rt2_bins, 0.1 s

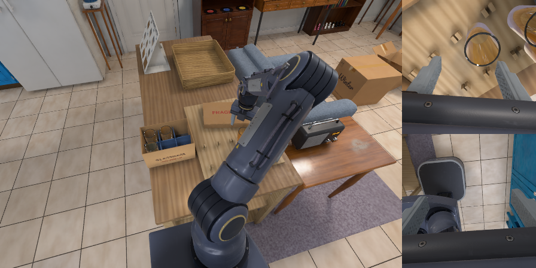R 371 -318 594, 0 0 -100, 0 -100 0, 110. L 310 588 161, -1 0 -100, 72 -70 -1, 72. Base. Head 76 52. Camera -9 74 829, 15 60 -78, 97 -25 0

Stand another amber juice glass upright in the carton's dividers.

0 128 128 128 128 128 128 0 133 126 128 128 127 128 82 128 128 128 128 128
